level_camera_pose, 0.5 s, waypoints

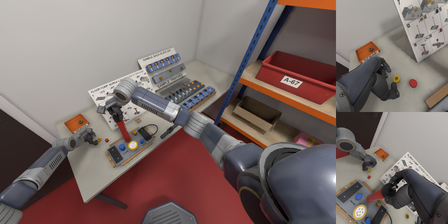R -257 485 414, -2 100 -1, -82 -1 57, 37, tips 16 21 124, 23 73 125, 6 73 125, -10 43 56, -22 42 50. L -461 715 413, 29 94 18, 53 0 -85, 20, tips 17 -22 106, 17 -71 107, 7 -43 74, -10 -40 66, -21 -39 60. Base. Camera 1498, 0 74 67, 100 0 0
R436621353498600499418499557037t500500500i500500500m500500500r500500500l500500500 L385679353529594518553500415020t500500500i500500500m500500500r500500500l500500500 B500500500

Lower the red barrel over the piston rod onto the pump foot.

R436622353498600500442499581021t504535487i498479494m500483493r500499500 Lt500499500r500500499
